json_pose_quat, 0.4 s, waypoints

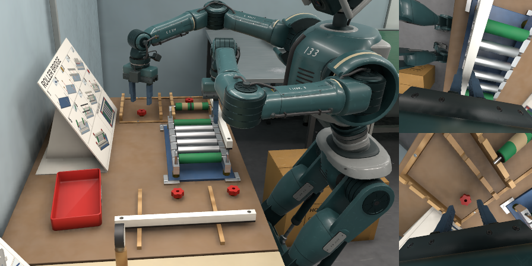R 576 -268 61, 0 1 -100, -87 50 0, 52. L 345 0 107, 0 0 -100, 100 -1 0, 15. Base. Camera 557 1135 647, -12 -88 -45, -99 12 3
{"right": {"position": [0.576, -0.268, 0.061], "rotation": [0.004, -0.501, 0.866, 0.002], "gripper": 0.052}, "left": {"position": [0.345, 0.000, 0.107], "rotation": [0.000, -0.709, -0.705, 0.001], "gripper": 0.015}, "base": [0.000, 0.000, 0.000]}

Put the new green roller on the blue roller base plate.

{"left": {"position": [0.345, 0.000, 0.100], "gripper": 0.000}}
